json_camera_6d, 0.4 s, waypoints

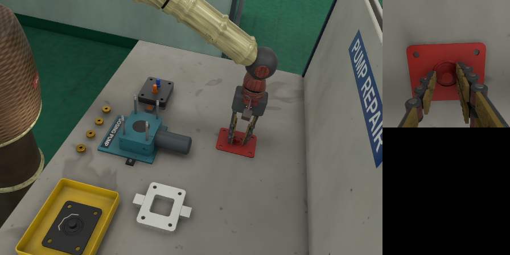R 151 29 995, -10 70 71, -97 -23 9, 32. Camera 737, 10 -70 -71
{"arm": {"position": [0.151, 0.029, 0.995], "rotation": [-0.231, 0.678, -0.698, -0.968, -0.234, 0.093], "gripper": 0.032}}

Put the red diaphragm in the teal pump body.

{"arm": {"position": [0.151, 0.029, 0.995], "rotation": [-0.230, 0.678, -0.698, -0.968, -0.232, 0.094], "gripper": 0.007}}
